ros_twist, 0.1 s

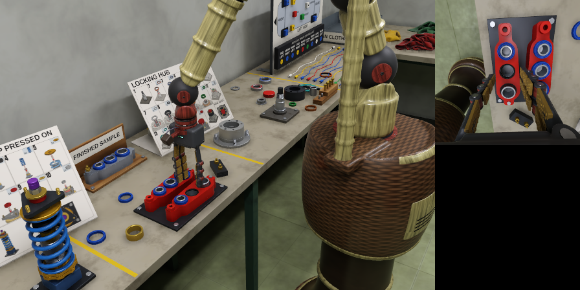R 332 437 99, 1 0 -100, 97 25 1, 54. Base. Camera -576 1043 799, 69 -54 -48, -64 -77 -5

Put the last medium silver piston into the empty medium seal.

twist: {linear: {x: 0.009, y: -0.008, z: 0.141}, angular: {x: -0.02, y: 0.01, z: -0.17}}
gripper: {position: 0.049}
cmd_vel: {linear: {x: 0.000, y: 0.000}, angular: {z: 0.00}}
